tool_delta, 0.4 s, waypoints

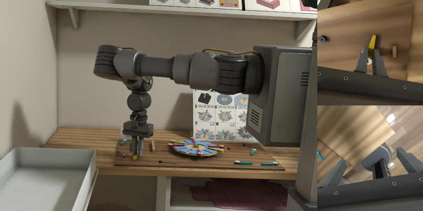R 730 230 1410, 0 100 0, 89 0 -45, 110. L -62 456 1380, 0 100 0, -93 0 36, 12. Camera 488, 1 19 98, 100 -5 0

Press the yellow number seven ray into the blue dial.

R500500500 L484471465500500556496
